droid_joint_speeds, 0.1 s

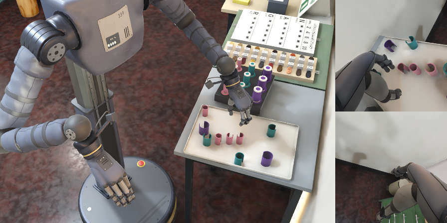R joints -10 40 5 136 31 -84 25, 405 -304 283, 0 0 -100, 100 0 0, 96, tips 15 -12 123, 21 106 124, 4 106 125, -13 107 122, -28 104 102. L joints -11 40 -13 107 27 -49 12, 431 302 104, 0 0 -100, -98 20 0, 51, tips 15 -14 124, 24 -79 125, 6 -80 126, -10 -40 66, -22 -39 59. Torso joints 916. Base. Camera 946 -647 1234, -48 50 -72, 74 67 -3

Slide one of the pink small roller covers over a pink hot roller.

[0.00, 0.00, 0.00, 0.01, -0.01, -0.01, 0.01, 0.00, 0.000, 0.000, 0.000, 0.000, 0.000, 0.000, 0.000, 0.000, 0.000, 0.000, 0.000, 0.000, 0.000, 0.000, 0.000, 0.17, -0.22, -0.26, -0.08, -0.18, 0.05, -0.09, 0.47, 0.000, 0.000, 0.000, 0.000, 0.000, 0.000, 0.000, 0.000, 0.000, 0.000, 0.000, 0.000, 0.000, 0.000, 0.000, 0.000, 0.000, 0.000, 0.00]
